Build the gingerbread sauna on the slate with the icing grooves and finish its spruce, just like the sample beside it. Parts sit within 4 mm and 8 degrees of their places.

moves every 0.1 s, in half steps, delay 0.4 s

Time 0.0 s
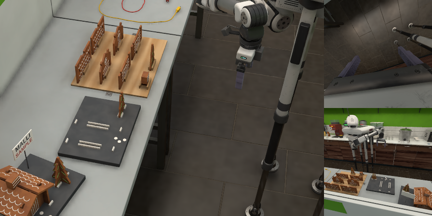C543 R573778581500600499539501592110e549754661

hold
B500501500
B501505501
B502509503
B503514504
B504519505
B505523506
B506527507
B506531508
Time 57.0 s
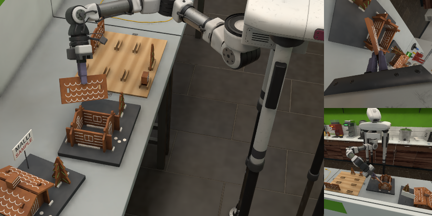C543 R439805599508579440543443430006e513770677

R510480420480530487500
R511484423480528487500
R510494427480528487500
R513520441480530487500
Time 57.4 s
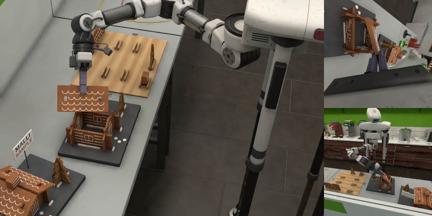C543 R441800581500568427521428434006e513773677

R516544462481528489500
R514564493486520493500
R512570518492510494500
R507554522497504498500
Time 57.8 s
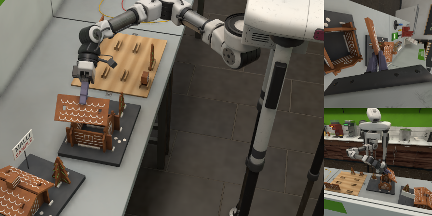C543 R443798565489557419501418443006e512774677

R504532515e517528511
R503516509
R501508506
R501504503
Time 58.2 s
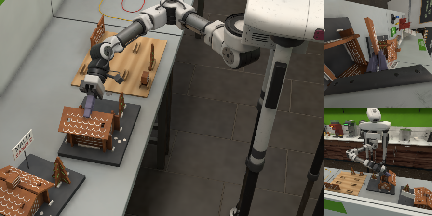C543 R445812564482550415489413451006e517781680

hold
hold
hold
R499502502
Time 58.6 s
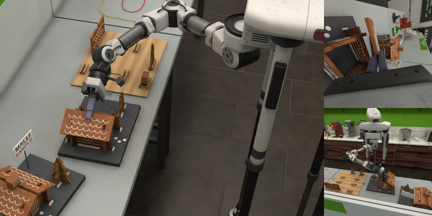C543 R446815566481550415490413451006e519785681

R498506503
R498508503
R499508504
R501508506
R501508506
R501510506
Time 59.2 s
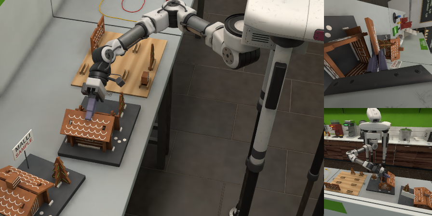C543 R446816566481550416490413451006e519786681

R501510506
hold
R501506503
R502508504
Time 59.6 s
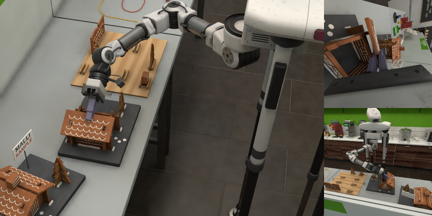C543 R446817567481550415490413451006e520787682

R501510506
R501510506
hold
R501502503
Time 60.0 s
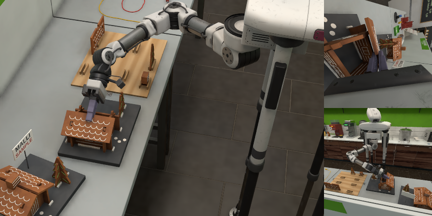C543 R446819568481550416490413451006e520788682

hold
hold
R500500500500500500518
hold
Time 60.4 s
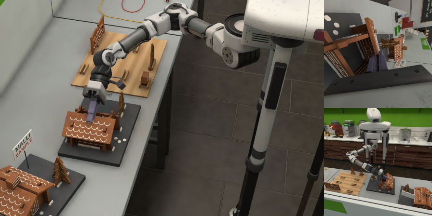C543 R446821569481550416490413451006e521789682

hold
hold
hold
hold
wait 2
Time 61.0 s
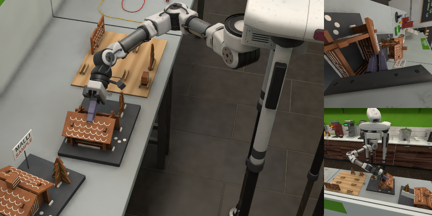C543 R446821569481550416490413451006e521789682

R503492514
R506482528
R508474546
R509470562501496503500
R506476581507486507500
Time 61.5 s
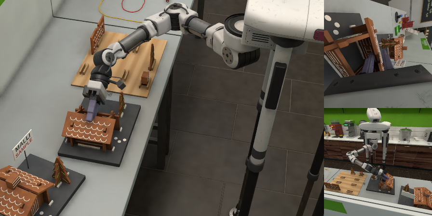C543 R446821569481550415490413451024e521789682

R500486597513478509500
R495494600518474512500
R495500598520470513500
R494504595520468513500
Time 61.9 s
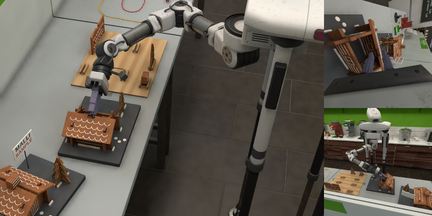C543 R448816578482550416491414450024e528788687

R492504595520470513500
R493502597520470513500
R492502598522470514500
R492502598522470514500
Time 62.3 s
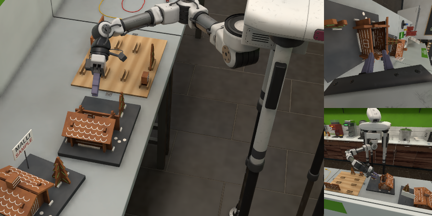C543 R448814599492559420507420440024e532786689

R490504597521470512500
R490504597521470512500
R490502597522470514500
R492502598522470514500e491464499
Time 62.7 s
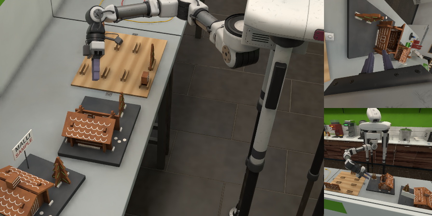C543 R447815620502570429529432433024e531782690

R492502598520470513500
R490502597520470513500
R489504599522472514500
R489502599522472514500
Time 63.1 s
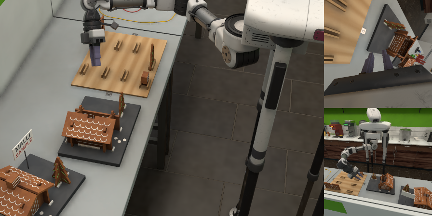C543 R446815641510581442550446432024e529776689

R489500599520470513500
R489500599520470513500
R489502599522470514500
R488500598522470514500
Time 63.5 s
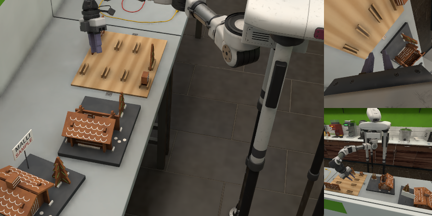C543 R444815662512590458568462438024e527770688

R488500598520470513500
R487502599520470513500
R488506598522472514500
R487510588520474513500
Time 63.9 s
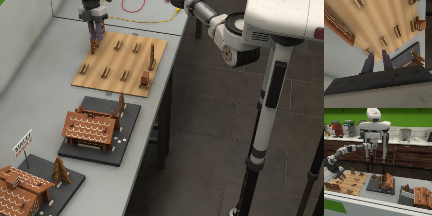C543 R443815683511596474584477450024e526766687

R489516577517476511500
R493520550512484508500
R496520524
R497516508502498501500
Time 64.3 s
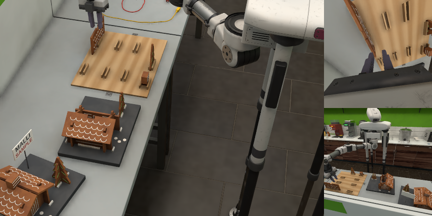C543 R441816706504600493595494469024e525764686

R499510502
hold
hold
hold
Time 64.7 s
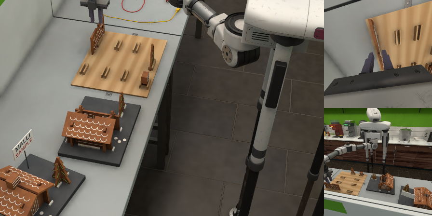C543 R440819715500600500598499478024e524765686

R500510500501500503500
R501522498502500504500
R503534499
R500538500
R500536500500502500500
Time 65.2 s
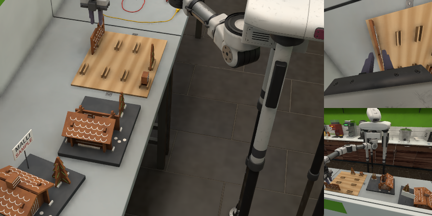C543 R439821716500600500598500479024e524766686

R500528500
R500516500
hold
hold
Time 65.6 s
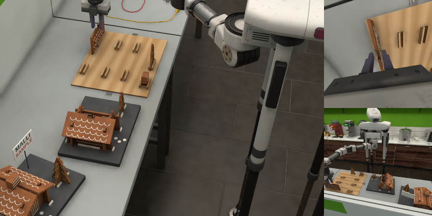C543 R440827716499600501598501479024e526769687

R500500500500500500482
hold
hold
hold
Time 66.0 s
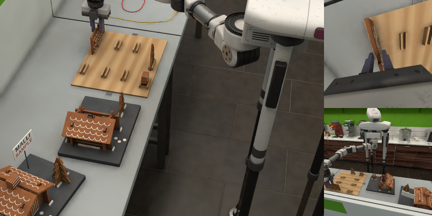C543 R440831716499600501597502478024e526771687

hold
hold
hold
R500500500500500500497
hold
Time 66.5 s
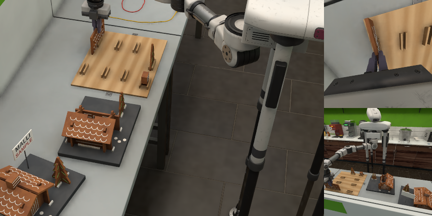C543 R440831716499600501597502478006e526771687

R500500500500500500506
hold
hold
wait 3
R500484500
